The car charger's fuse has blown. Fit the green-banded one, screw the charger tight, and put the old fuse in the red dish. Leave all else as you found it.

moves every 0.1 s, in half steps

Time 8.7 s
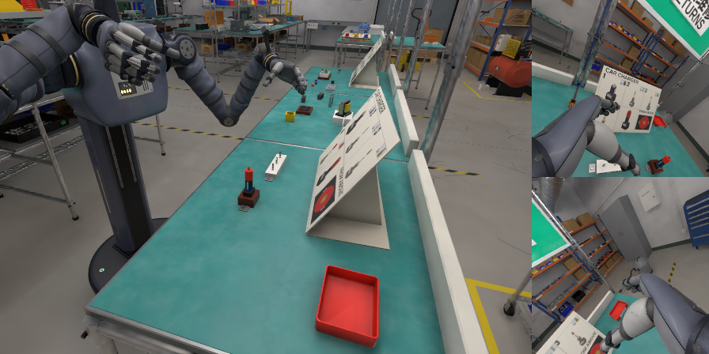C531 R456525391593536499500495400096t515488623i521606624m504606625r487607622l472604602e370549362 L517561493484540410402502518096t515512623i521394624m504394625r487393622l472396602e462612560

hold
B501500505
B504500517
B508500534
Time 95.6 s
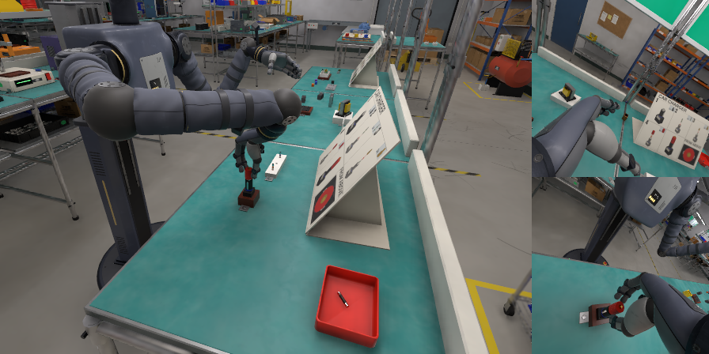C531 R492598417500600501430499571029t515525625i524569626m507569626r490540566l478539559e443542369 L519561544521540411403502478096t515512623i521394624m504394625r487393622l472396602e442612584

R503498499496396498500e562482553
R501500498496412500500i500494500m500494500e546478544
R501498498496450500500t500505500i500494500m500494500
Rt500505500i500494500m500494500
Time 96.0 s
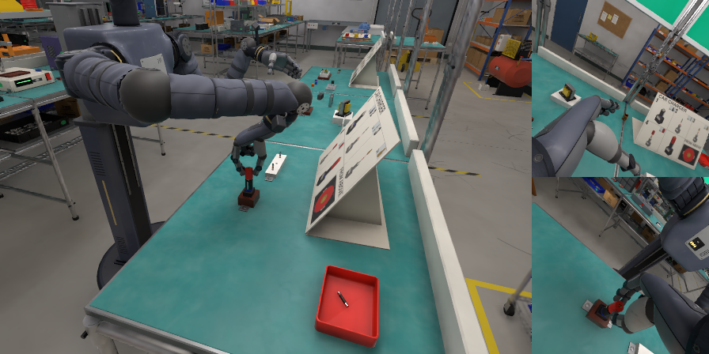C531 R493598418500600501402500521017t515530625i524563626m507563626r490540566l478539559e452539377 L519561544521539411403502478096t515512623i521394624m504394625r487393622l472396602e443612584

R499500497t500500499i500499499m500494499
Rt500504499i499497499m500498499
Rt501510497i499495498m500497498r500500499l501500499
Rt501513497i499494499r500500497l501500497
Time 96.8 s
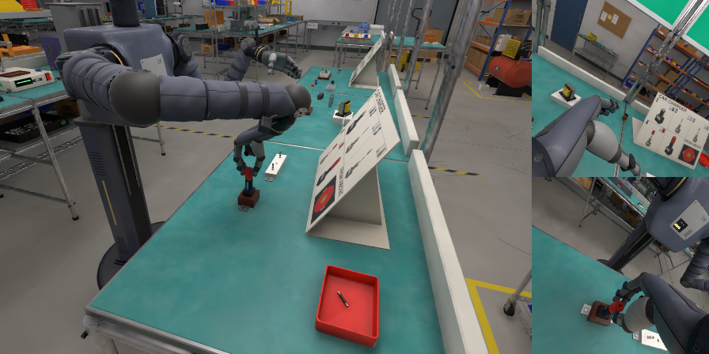C531 R493598417500600499416500554013t515532624i524561626m506559625r490540562l479539556e447539373 L519561544521539411403502478096t515512623i521394624m504394625r487393622l472396602e443612584

R499500497501614498500t502512496i499492497m500494497r500500497l500501498
R498500499500614500500t502513496r500500497l500500498
R500500500500614500500i498492497l500500498e409494449
R500500500501614498500r500501497l500501498 Le495498496
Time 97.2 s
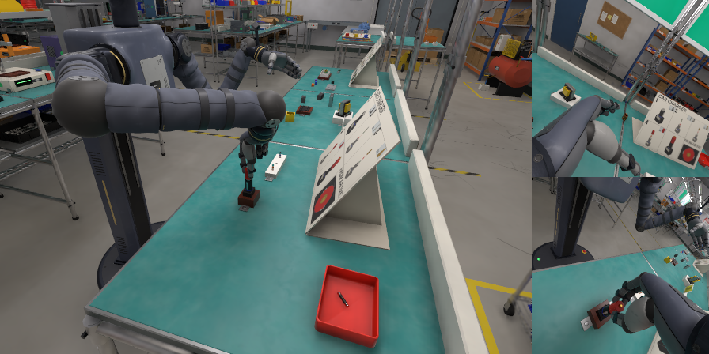C531 R493598417499600499483501599012t514532624i525560626m506559625r490540559l479540553e430539362 L519561544521540411403502478096t515512623i521394624m504394625r487393622l472396602e444612584

R498500499501610498500
R497500501503598497500
R499500502501586498500
R500500500500580500500t503514496m500495498r500501499l500501499e460480491
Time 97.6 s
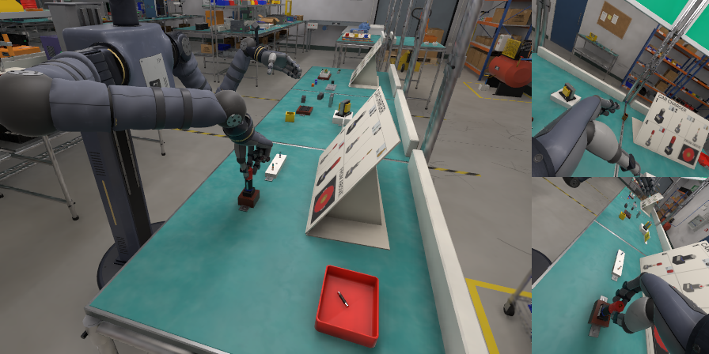C531 R493598417499600499553501585012t514532624i524560626m506559625r490541557l478541552e415537356 L519561544521539411403502478096t515512623i521394624m504394625r487393622l472396602e443612584

R500500500501574498500
R499500502501572498500
R499500502500572500500r499502499e497484501
R499500502500574500500
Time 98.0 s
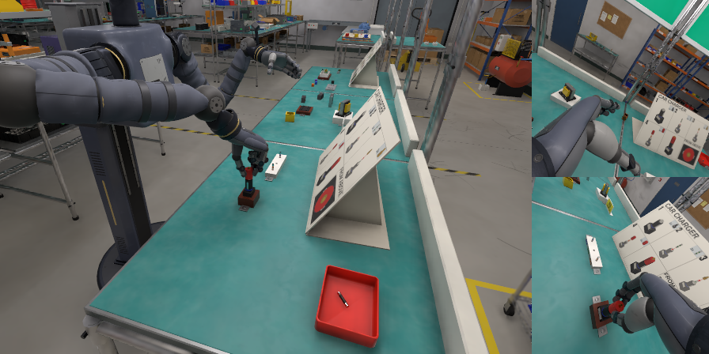C531 R492598417499600500589501545012t515532624i524560626m506559625r490542556l478542551e411533355 L519561544521540411403502478096t515512623i521394624m504394625r487393622l472396602e443612584

R499500502500576500500
R502500501500580500500
R503500499500588500500e562486523
R502500501500596500500
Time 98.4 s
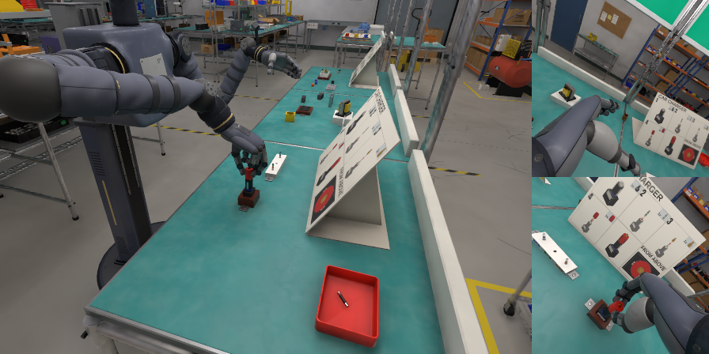C531 R492598417499600501599501488012t515532624i524560626m506559625r489543556l478542551e419531358 L519561544521540411403502478096t515512623i521394624m504394625r487393622l472396602e443612584

R500500500498606499500
R500500500497612501500e610482559
R502500501499614502500
R501500503499606502500t502510497i499494498m500496499e588494562
